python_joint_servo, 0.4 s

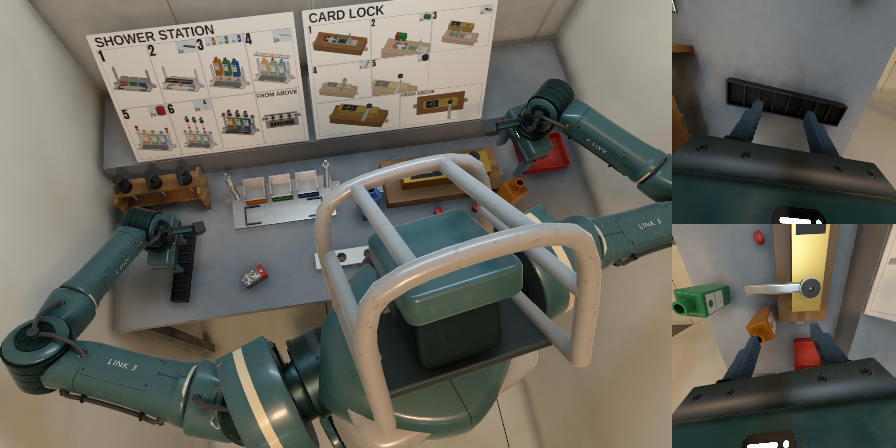R joints 110 107 -112 127 -97 91 -61, 274 -446 186, 0 -2 -100, 99 -14 1, 70. L joints 93 53 -124 95 -91 58 -76, 454 313 55, 0 -1 -100, -89 46 0, 58. Torso joints 447. Base. Camera 15 126 1089, 31 -16 -94, -46 -89 0
right.servo_j([1.925, 1.859, -1.962, 2.209, -1.700, 1.592, -1.061])
right.gripper.move(0.070)
left.servo_j([1.619, 0.930, -2.161, 1.654, -1.581, 1.016, -1.329])
left.gripper.move(0.058)
torso.move(0.447)
base.move(0.000, 0.000, 0.000)

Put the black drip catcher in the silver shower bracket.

right.servo_j([1.939, 1.908, -1.978, 2.234, -1.719, 1.602, -0.349])
left.servo_j([1.619, 0.930, -2.162, 1.655, -1.584, 1.013, -1.327])
